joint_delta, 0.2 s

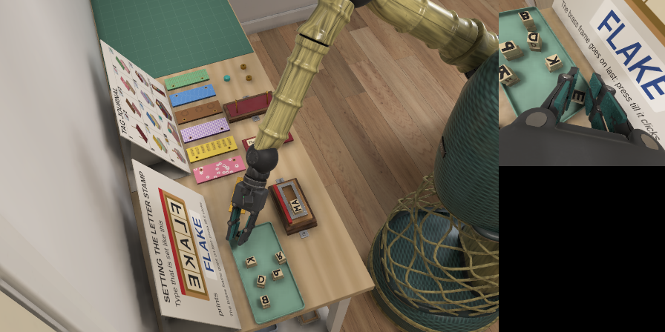R joints 129 -5 35 97 62 -8 72, 758 269 49, 26 64 -72, 93 -37 0, 23. Torso joints 508. Camera 600 847 1203, 11 -57 -81, -99 -10 -6

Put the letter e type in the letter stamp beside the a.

R529487486502503476522491
